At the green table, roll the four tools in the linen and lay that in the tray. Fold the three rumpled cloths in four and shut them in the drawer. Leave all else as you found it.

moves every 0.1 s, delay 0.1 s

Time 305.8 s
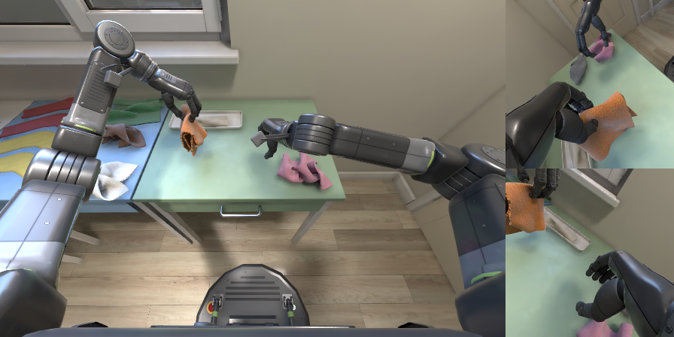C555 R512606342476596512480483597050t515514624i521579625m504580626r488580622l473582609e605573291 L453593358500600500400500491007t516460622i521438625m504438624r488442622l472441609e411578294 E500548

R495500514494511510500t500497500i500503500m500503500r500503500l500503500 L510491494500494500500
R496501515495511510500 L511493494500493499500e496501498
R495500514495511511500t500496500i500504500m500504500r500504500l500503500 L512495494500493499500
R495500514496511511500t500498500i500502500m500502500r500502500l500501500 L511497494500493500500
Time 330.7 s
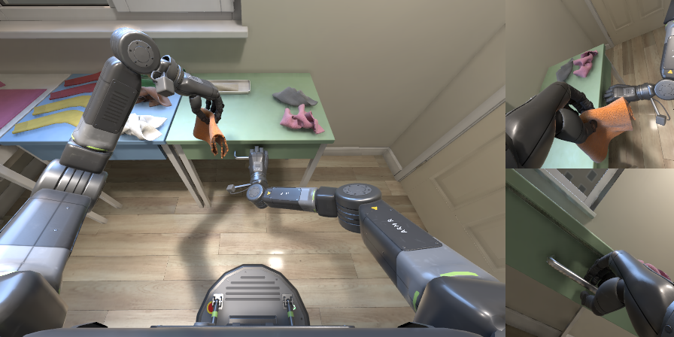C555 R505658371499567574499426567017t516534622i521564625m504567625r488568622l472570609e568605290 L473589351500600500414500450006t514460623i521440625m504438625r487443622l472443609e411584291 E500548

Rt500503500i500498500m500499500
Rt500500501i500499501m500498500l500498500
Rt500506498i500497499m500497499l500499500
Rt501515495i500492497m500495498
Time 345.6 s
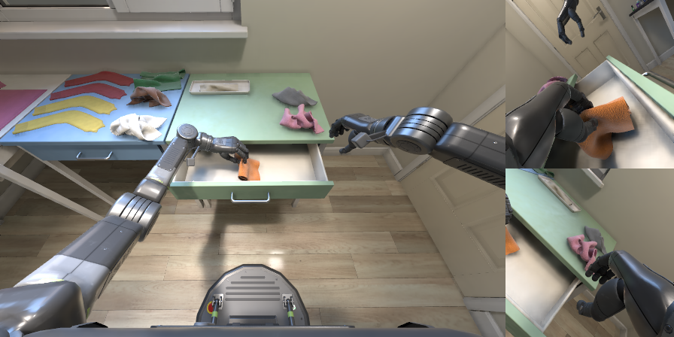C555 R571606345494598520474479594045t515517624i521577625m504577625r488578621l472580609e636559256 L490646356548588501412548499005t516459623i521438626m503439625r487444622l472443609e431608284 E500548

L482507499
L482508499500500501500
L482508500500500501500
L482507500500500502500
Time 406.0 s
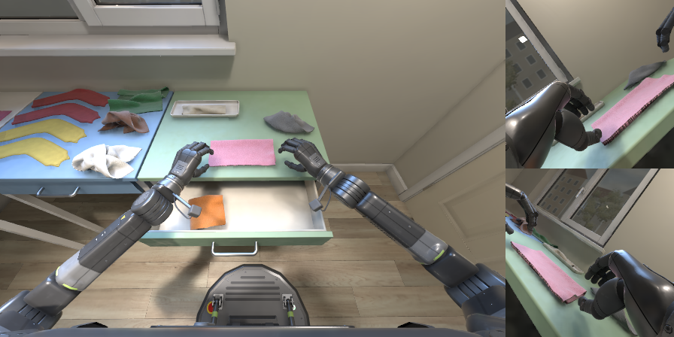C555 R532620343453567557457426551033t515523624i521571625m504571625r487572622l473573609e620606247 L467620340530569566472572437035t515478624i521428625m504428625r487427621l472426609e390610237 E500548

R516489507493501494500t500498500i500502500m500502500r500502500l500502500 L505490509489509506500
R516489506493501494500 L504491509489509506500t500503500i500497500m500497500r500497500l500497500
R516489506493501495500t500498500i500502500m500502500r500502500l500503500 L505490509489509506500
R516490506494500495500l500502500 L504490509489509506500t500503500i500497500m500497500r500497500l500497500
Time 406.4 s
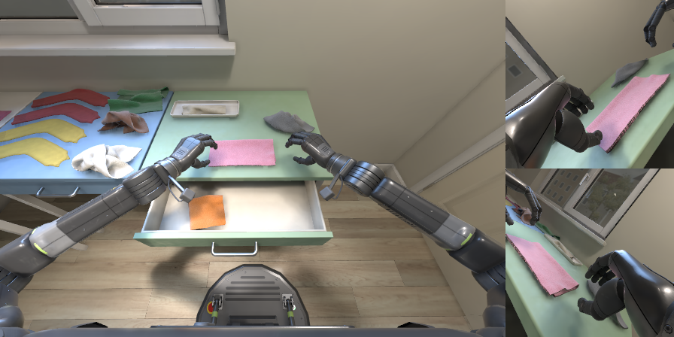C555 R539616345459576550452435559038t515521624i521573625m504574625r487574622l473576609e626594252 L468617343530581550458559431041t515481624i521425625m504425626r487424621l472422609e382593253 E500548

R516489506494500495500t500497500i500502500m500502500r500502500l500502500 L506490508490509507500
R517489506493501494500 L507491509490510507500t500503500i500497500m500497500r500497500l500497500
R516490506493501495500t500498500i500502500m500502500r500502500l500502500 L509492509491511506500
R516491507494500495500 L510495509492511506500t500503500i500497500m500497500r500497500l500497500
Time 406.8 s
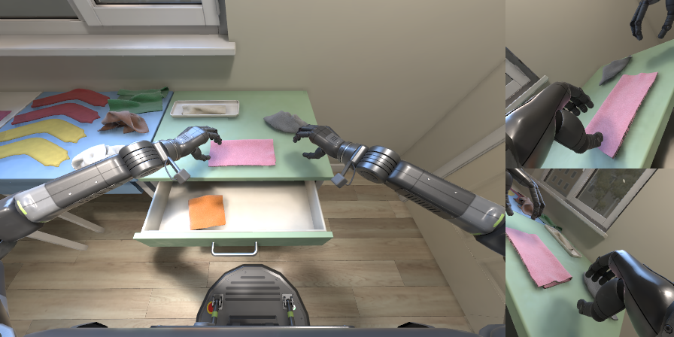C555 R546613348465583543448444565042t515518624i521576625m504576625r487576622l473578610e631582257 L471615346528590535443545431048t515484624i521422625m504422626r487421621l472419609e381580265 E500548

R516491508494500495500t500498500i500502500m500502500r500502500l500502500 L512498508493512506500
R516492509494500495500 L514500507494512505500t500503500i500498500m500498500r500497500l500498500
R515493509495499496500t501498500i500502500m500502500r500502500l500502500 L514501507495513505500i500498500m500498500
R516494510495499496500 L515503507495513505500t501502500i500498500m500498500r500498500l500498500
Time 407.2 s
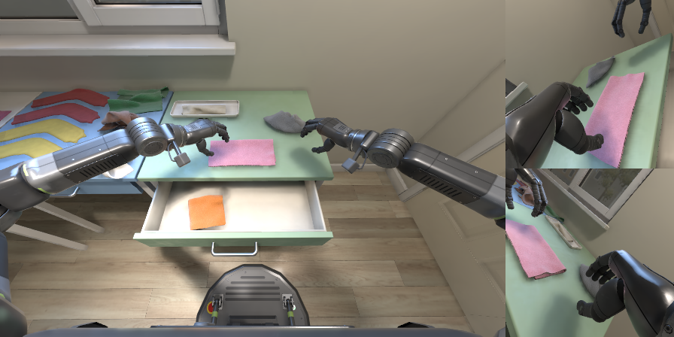C555 R552610351471588536444453569046t515516624i521578625m504578625r487578622l473580610e632573260 L476615349525594522429534438053t514487624i521419625m504419626r487418621l472416609e386573275 E500548

R516495511496499497500t500498500i500502500m500502500r500502500l500502500 L515503508496513506500t501502500i500498500m500498500r500498500l500498500
R514496511496498497500 L516503507496513506500t500502500i500498500m500498500l500498500
R514497512496498497500t500498500i500502500m500502500r500502500l500502500e498493508 L515503507496513506500t500502500i500498500m500498500r500498500
R514497512497498497500m500501500e497494509 L515503507496513506500t500502500i500498500l500499500
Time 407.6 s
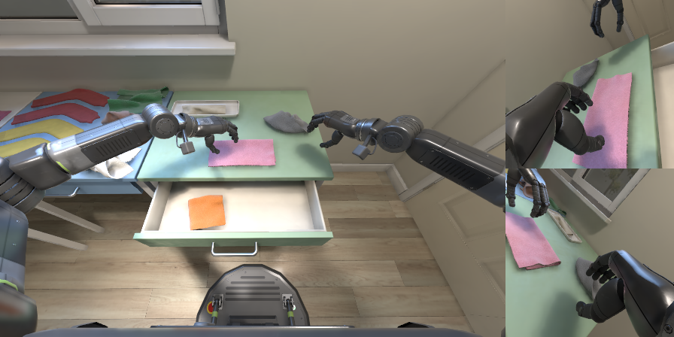C555 R559609356474592530441460570050t515515624i521580625m504580625r487580622l473582610e632569262 L482617352520597512416524451058t515489624i521417625m504416626r487416621l472414609e393571284 E500548

R514498512497498497500t500498500i500502500m500502500r500502500l500502500 L515503508497514506500t500502500i500498500m500498500r500498500l500498500
R514498512497497497500m500501500 L516503507498514506500t500502500l500499500
R514497512497497497500t500498500i500502500m500502500r500502500l500501500 L515504507498513507500t500502500i500498500m500498500r500498500l500498500
R514497512497498497500 L515504507498513507500t500502500l500499500
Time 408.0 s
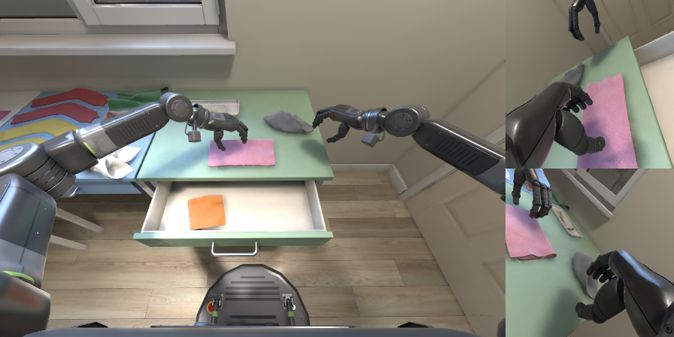C555 R565609361477594525437466569054t515513624i521582625m504582625r487582622l473584610e630568265 L488619355513599504407514467062t515492624i521414625m504415625r487414621l472412609e404572292 E500548

R514497512497498497500t500498500i500502500m500502500r500502500l500502500 L515505507498513507500t500502500i500498500m500498500r500498500
R514498513497498497500 L514509505499513507500l500499500
R513497512497498497500t500498500r500502500 L513512504499513507500
R512498511497498497500m500501500r500501500 L511515503499512506500
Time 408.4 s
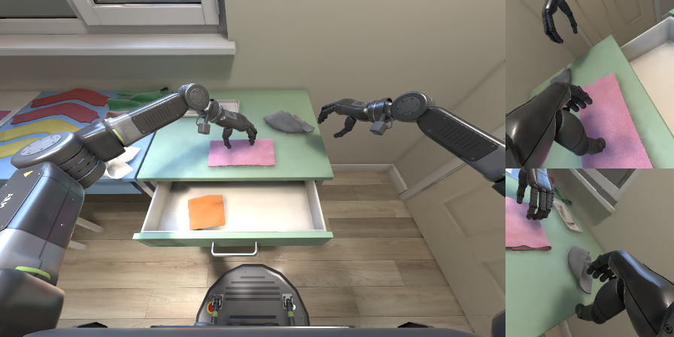C555 R571608366480596520433471569058t515511624i521583625m504583625r487584622l473586609e627569269 L493623358504600500401504485065t515493624i521413626m504413625r487412621l472410609e416572299 E500548

R510498509498499497500i500501500r500501500 L509516502500510504500
R507498506498499498500 L505515500500507503500
R505497504 L503510500500505502500
L501505499500503502500
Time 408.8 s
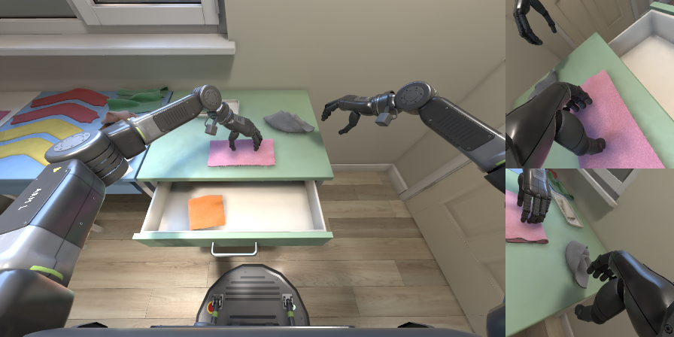C555 R574608369482597517431475568059t515510624i521584625m504584625r487585622l473586610e625568272 L496629358499600499400499496065t515493624i521413626m504413625r487412621l472410609e424574301 E500548

R501499500500500499500
R499499499
hold
hold
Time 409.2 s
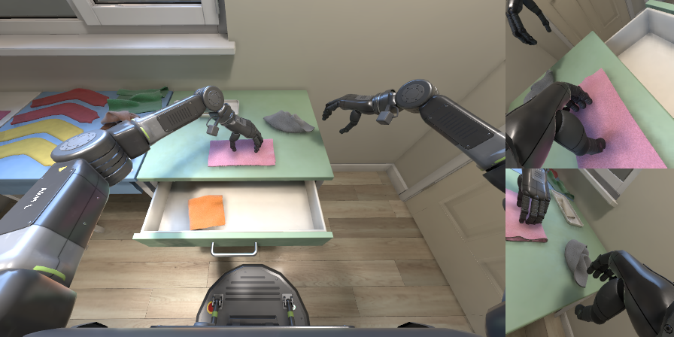C555 R575608369483597517431476568059t515510624i521584625m504584625r487585622l473586610e625568273 L496629358498600499400498497065t515493624i521413626m504413625r487412621l472410609e425574301 E500548

hold
hold
R499497498 L499498499
hold
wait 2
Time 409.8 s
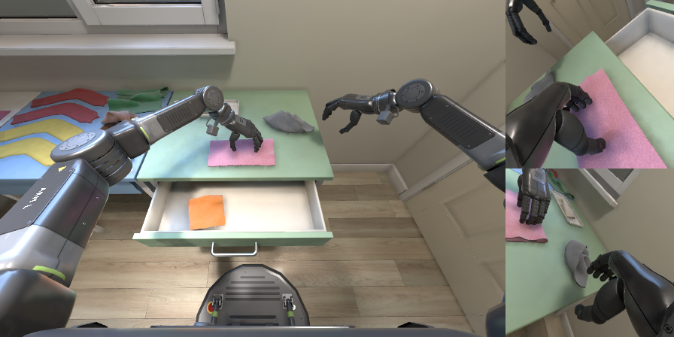C555 R575608369483597517431476568059t515510624i521584625m504584625r487585622l473586610e625568272 L496629358498600499400498497065t515493624i521413626m504413625r487412621l472410609e425574301 E500548

L499500499500500499500
L498501499501500497500
L498502499501500497500
L498501499501500497500
L499500499500500498500
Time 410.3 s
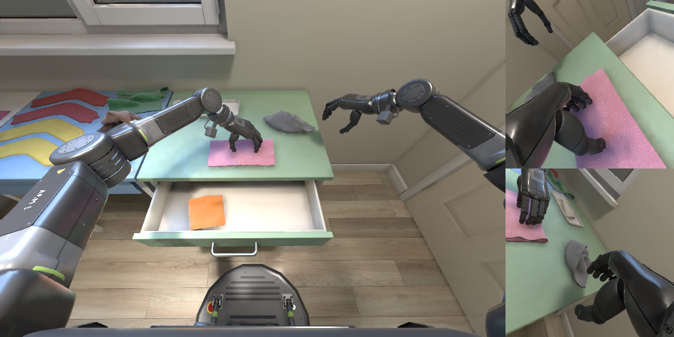C555 R575608369483597517431476568059t515510624i521584625m504584625r487585622l473586610e625568272 L496630358501600500400501497066t515493624i521413626m504413625r487412621l472410609e423575300 E500548

L499500499
hold
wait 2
L499500499
L499501499
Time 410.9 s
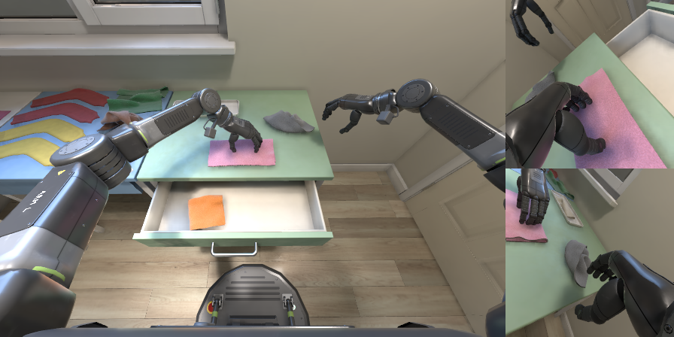C555 R575608369483597517431476568059t515510624i521584625m504584625r487585622l473586610e625568272 L496630358502600500400502497066t515494624i521413626m504413625r487412621l472410609e423576300 E500548

L499502499
L499503499
L499503499
hold
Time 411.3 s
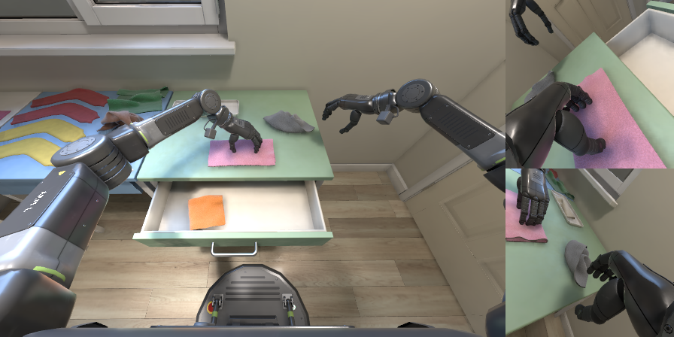C555 R575608369483597517431476568059t515510624i521584625m504584625r487585622l473586610e625568273 L496631359502600500400502497066t515494624i521413625m504413625r487412621l472410609e424576300 E500548

Lt500496500i500501500m500501500r501504500l500505500
R499499500 L499502499t501488500i500505500m500503500r501506500l500506500
Lt501480499i500509500m500505500r500505500
L499503499t501479498i500511499m500506499r500504500l500502500
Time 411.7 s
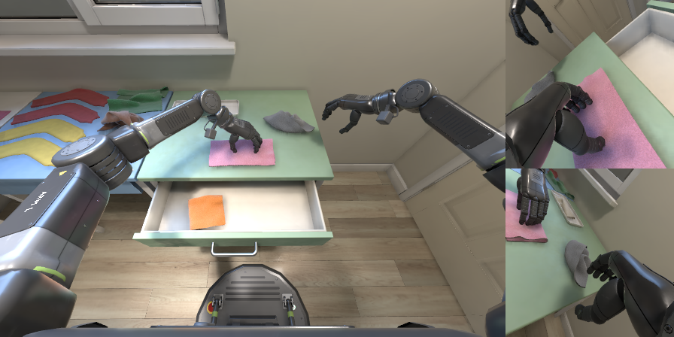C555 R574608369483597517431476568059t515510624i521584625m504584625r487585622l473586610e625568273 L496631359502600500400502497054t515485624i521417626m504415625r488417621l472416609e424576300 E500548

Lt501484497i500510499m500508499r500505500l500505500
L499502498t500493499i500507500m500508500r500508500l500508500
Lt500499500i500504500m500505500r500505500l500506500
Lt500507501i500499500m500501500r500501500l500500501
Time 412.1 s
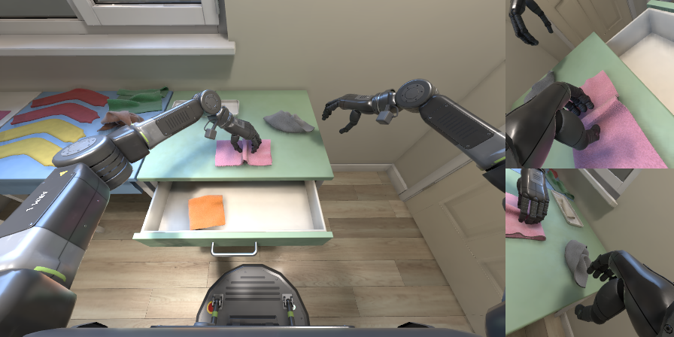C555 R574608369483597517431476568059t515510624i521584625m504584625r487585622l473586610e625568273 L496631359502600500400502497032t516471622i521426625m504423625r488425621l472423609e424577300 E500548

Lt499513502i500495500m500497501r500496500l500495500
Lt499514502i500494501r500495500l500495500
Lt499513502m500496501
Lt500510500i500496500
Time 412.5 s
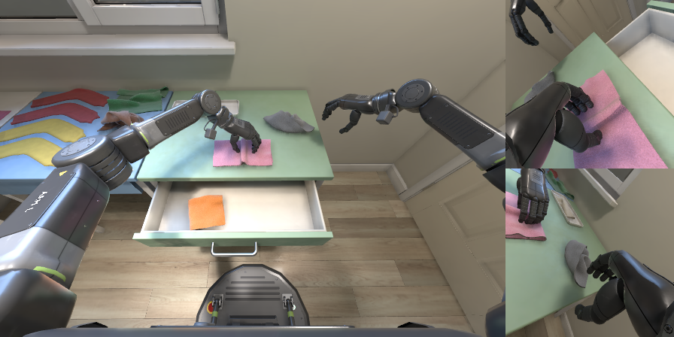C555 R574608369483597517431476568059t515510624i521584625m504584625r487585622l473586610e625568273 L496631359502600500400502497047t515483624i521421626m504421625r488420621l472418609e424577300 E500548

Lt500508500l500499500
Lt501506500
L499503499t501497500i500501500m500501500r500505500l500505500
Lt501487499i500506500m500503500l500506500
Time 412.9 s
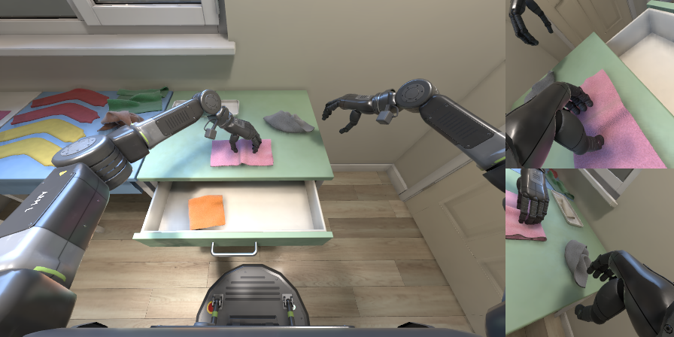C555 R575608369483597517431476568059t515510624i521584625m504584625r487585622l473586610e625568273 L496631359502600500400502497053t515488624i521419625m504420625r488421621l472418610e424577300 E500548

Lt501479497i500510499m500505499
Lt502478497i500510499m500505499r500502500
Lt501484497i500510499m500506499r500504500l500504500
Lt500494499i500506499m500506500r500506500l500506500
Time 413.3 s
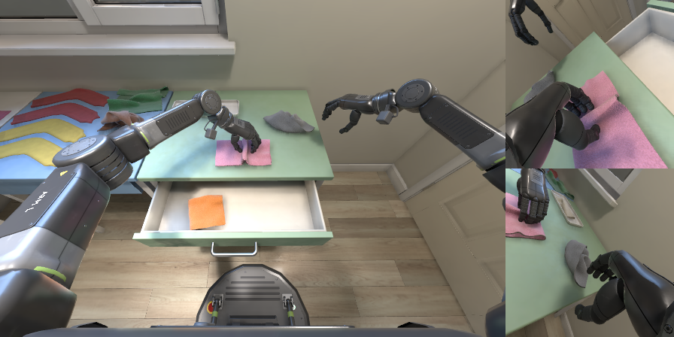C555 R574608369483597517431476568059t515510624i521584625m504584625r487585622l473586610e625568273 L496632359502600500400502497024t516466621i521429624m504425624r488426621l472424609e424577300 E500548

Lt500499500m500505500r500506500l500506500
Lt500503502i500501501r500505500l500505500
Li500501501m500502501r500504500
L498503499t499504502r500503500l500503500
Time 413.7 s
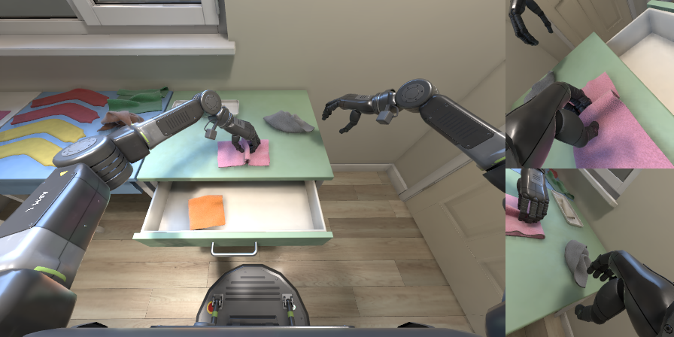C555 R574608369483597517431476568059t515510624i521584625m504584625r487585622l473586610e625568273 L497632359503600500400503497019t516465622i521433625m504430624r488432621l472431609e424577300 E500548

Lt500498500i500504499m500504500r500503500l500503500
Lr500503500l500503500
Lt500492498i500506499m500505499r500503500
Lt501489496i500507498m500505499l500502500
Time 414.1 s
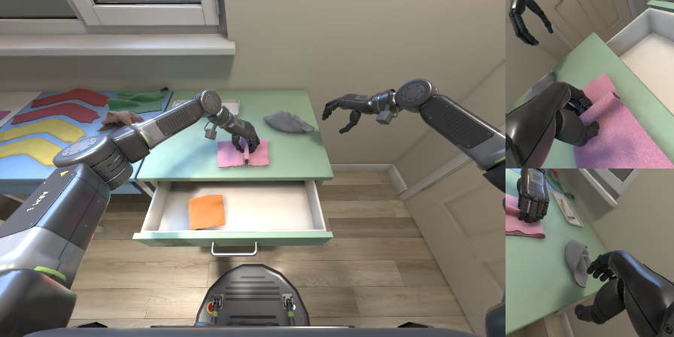C555 R574608369483597517431476568059t515510624i521584625m504584625r487585622l473586610e625568273 L496632359503600500400503497015t516464622i521435624m504433624r488436622l472434609e424577300 E500548

L498502498t501489496i500508498r500502500
Lm500504500l500502500
hold
L498503499t501491498i499507499m500504500r500501500
Lt501491497m500504499l500501500
Lt501490497i500508498r500502500l500502500
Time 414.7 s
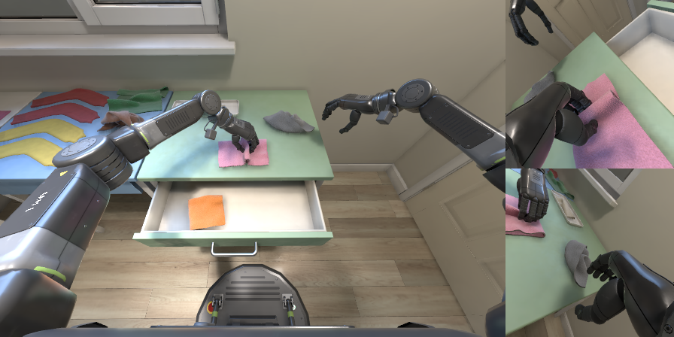C555 R574608369483597517431476568059t515510624i521584625m504584625r487585622l473586610e625568273 L496632359503600500400503497009t516461622i521437624m504436624r488438621l472436609e424577300 E500548

Lt501489496i500508498m500505499r500503500l500502500
hold
Li500509498l500501500
L498503498
Lt501488496l500501500
Lm501505499r500501500
L498502499l500501500
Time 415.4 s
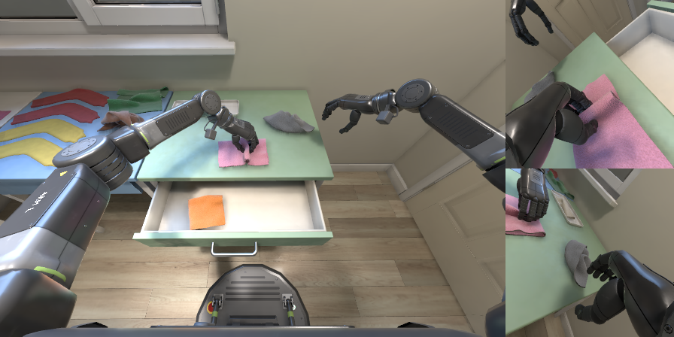C555 R574608369483597517431476568059t515510624i521584625m504584625r487585622l473586610e625568273 L496631359503600500400503497008t516461622i521438625m504438625r488441622l472440609e424577300 E500548

Li499509497r500502500
L498503498t501487495i499510497l500501500
Lm500505498
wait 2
L499495499500500500500
L498490499500500499500
L498481499500500498500
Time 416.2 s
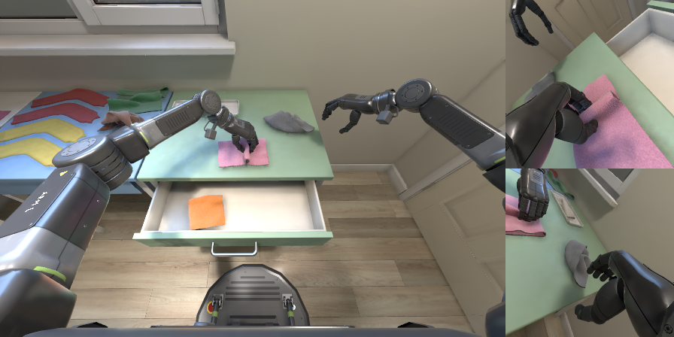C555 R574608369483597517431476568059t515510624i521584625m504584625r487585622l473586610e625568273 L496630358503600500400503497007t516461622i521439625m504439625r488442622l472441609e423576300 E500548

L499475498500500497500l500501500
L501470498500500496500
L501470498500500496500
L500470498500500496500
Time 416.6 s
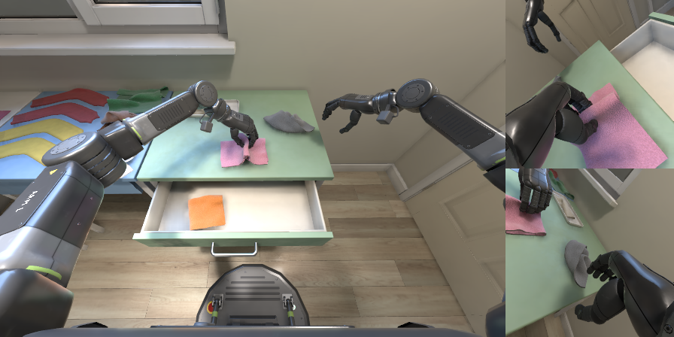C555 R575608369483597517431476568059t515510624i521584625m504584625r487585622l473586610e625568272 L497621358507600500400507497007t516461622i521438625m504439625r488443622l472441609e421573300 E500548

L500471498500500496500
L501472498500501495500r500501500e495489500
L502471497500501495500
L503473495500500495500
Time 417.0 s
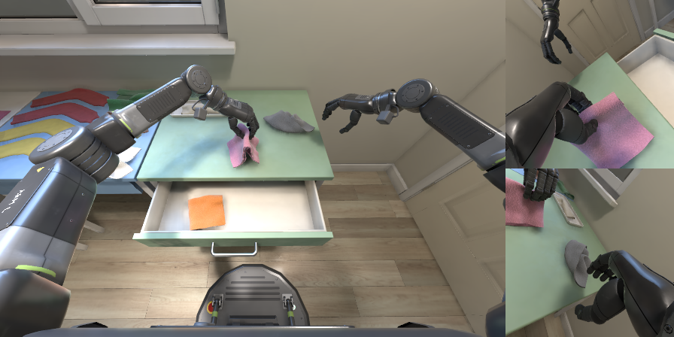C555 R575608369483597517431476568059t515510624i521584625m504584625r487585622l473586610e625568272 L498609358513599500401513498007t516460622i521438625m504439625r488443622l472441609e418569300 E500548

L505473493500500494500
L509477488500500494500
L512481485500501494500
L515487482500501495500
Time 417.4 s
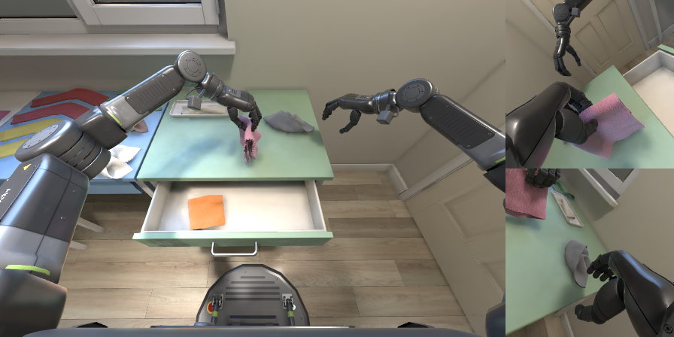C555 R575608369483597517431476568059t515510624i521584625m504584625r487585622l473586610e625568272 L501600354520598500402520498006t516460622i521438625m504439625r488443622l472441609e416568299 E500548

L516492481500500496500
L517496479500500496500
L518497479500500496500
L518497479500500496500
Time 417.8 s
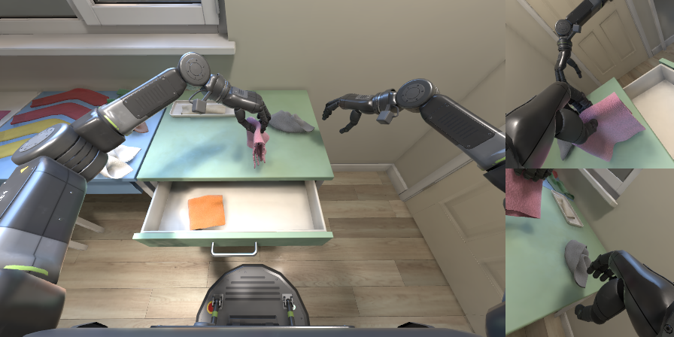C555 R575608369483597517431476568059t515510624i521584625m504584625r487585622l473586610e625568272 L508597347526597500403526498006t516460622i521438625m504439625r488443622l472441609e415570299 E500548

L518497478500501496500e500502499
L518498478500501496500e500502499
L518497479500500496500
L518499479500500496500
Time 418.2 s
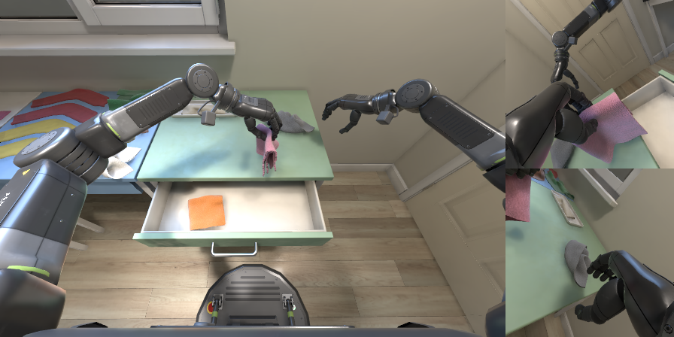C555 R575608369483597517431476568059t515510624i521584625m504584625r487585622l473586610e625568273 L516596339531595500405531499006t516460622i521438625m504439625r488443622l472441609e415571298 E500548

L518499479500500496500
L518501479500501496500
L518502478500501496500
L517504479500500496500
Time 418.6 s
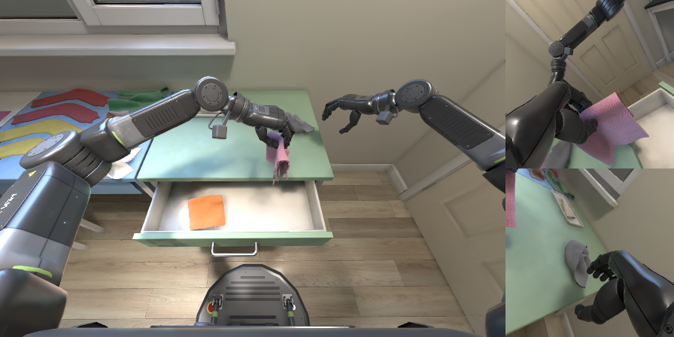C555 R575608369483597517431476568059t515510624i521584625m504584625r487585622l473586610e625568273 L524597331536593500407536500006t516460622i521438625m504439625r488443622l472441609e416573298 E500548

L517505480500500497500
L517508480500500497500e506504502
L517509480500500497500
L516510480500500497500
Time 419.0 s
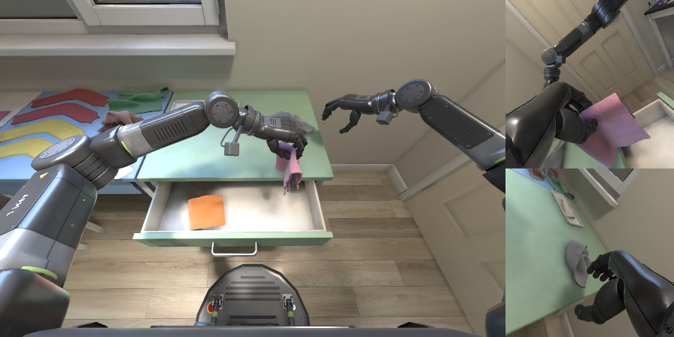C555 R574608369483597517431476568059t515510624i521584625m504584625r487585622l473586610e625568273 L531599323540592500408540500006t516460622i521438625m504439625r488443622l472441609e418575299 E500548

L516510481500500497500
L516512481500500497500m500505498
L516513483
L515517485500500498500
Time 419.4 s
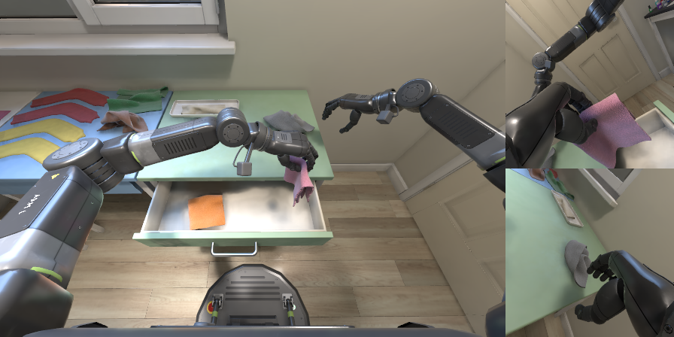C555 R574608369483597517431476568059t515510624i521584625m504584625r487585622l473586610e625568273 L538604315543590500410543500006t516459622i521438625m504438625r488443622l472441609e421579299 E500548

L513519488500500498500
L511522490500500498500
L509524493501500498500
L508525496
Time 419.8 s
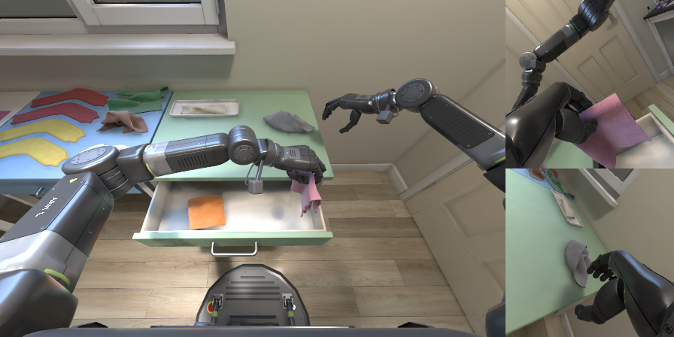C555 R574608369483597517431476568059t515510624i521584625m504584625r487585622l473586610e625568273 L544613311545589500411545500006t516459622i521438625m504438625r488443622l472441609e425585298 E500548

L506525498e507512496
L505526499e507511496
L505525499500500499500e507513495
L504523498
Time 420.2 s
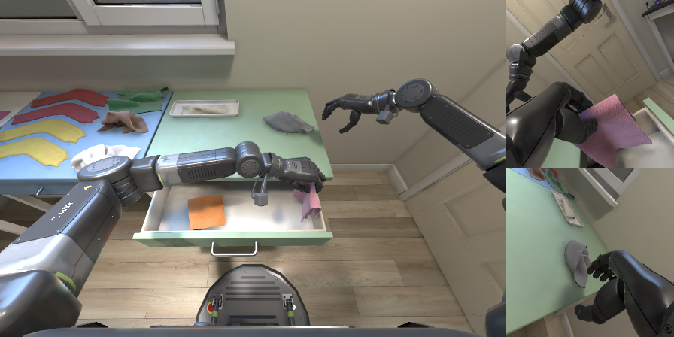C555 R574608369483597517431476568059t515510624i521584625m504584625r487585622l473586610e625568273 L547624311546589500411546500006t516459622i521438625m504438625r488443622l472441609e428591296 E500548

L503519499
L502514499
L502510499
L501505499
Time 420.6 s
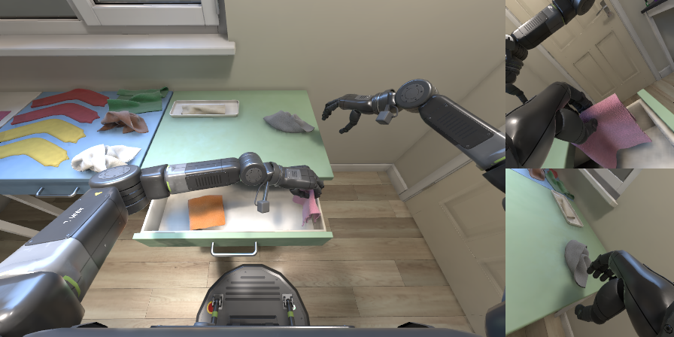C555 R574608369483597517431476568059t515510624i521584625m504584625r487585622l473586610e625568273 L549631311546589500411546500006t516459622i521438625m504438625r488443622l472441609e430594294 E500548

hold
hold
hold
hold
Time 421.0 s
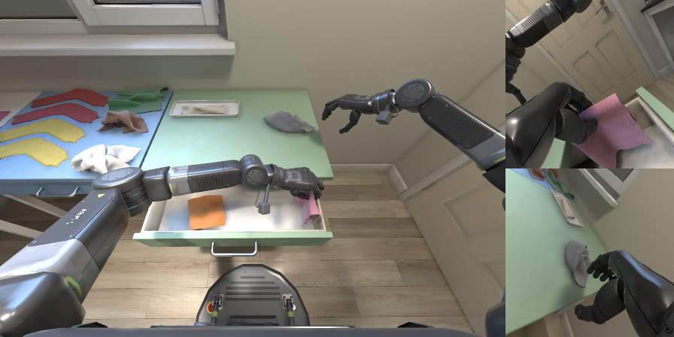C555 R574608369483597517431476568059t515510624i521584625m504584625r487585622l473586610e625568273 L549633311546589500411546500006t516459622i521438625m504438625r488443622l472441609e430595294 E500548

hold
hold
hold
hold
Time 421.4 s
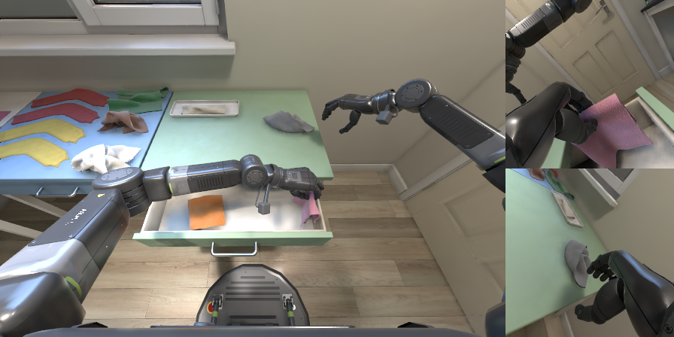C555 R574608369483597517431476568059t515510624i521584625m504584625r487585622l473586610e625568273 L549632311546589500411546500006t516459622i521438625m504438625r488443622l472441609e430595294 E500548

hold
hold
hold
hold
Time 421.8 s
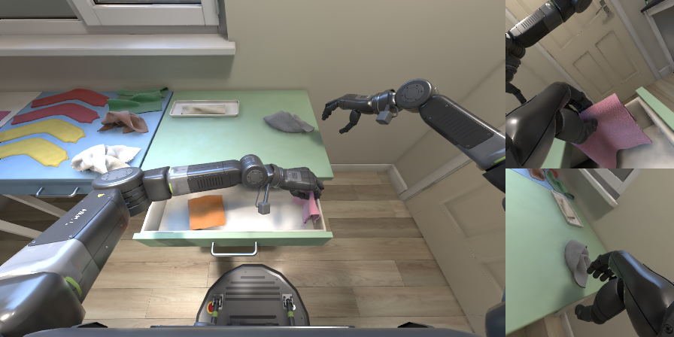C555 R574608369483597517431476568059t515510624i521584625m504584625r487585622l473586610e625568273 L549632311546589500411546500006t516459622i521438625m504438625r488443622l472441609e430595294 E500548

L501501499500500499500
L503504499
L500507499500499499500
L495509499500499499500
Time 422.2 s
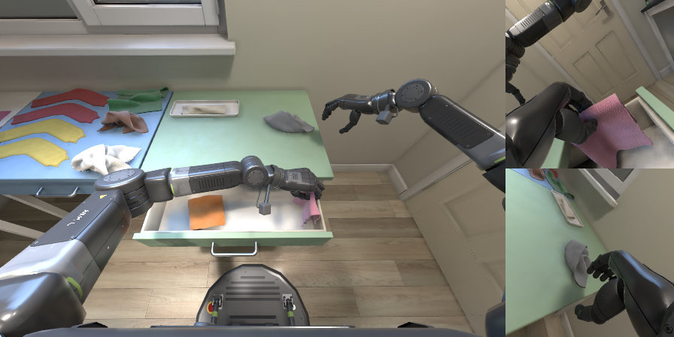C555 R574608369483597517431476568059t515510624i521584625m504584625r487585622l473586610e625568273 L550634311547588500412547500006t516459622i521438625m504438625r488443622l472441609e431596294 E500548

L488509499
L486506499
L485505499
L485505499
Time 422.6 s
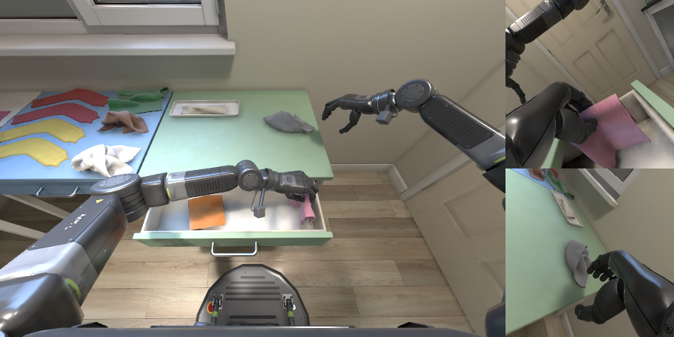C555 R574608369483597517431476568059t515510624i521584625m504584625r487585622l473586610e625568273 L545638311547588501412547499006t516459622i521438625m504438625r488443622l472441609e427598291 E500548

L485505499
L485506499
L486508499
L486509499
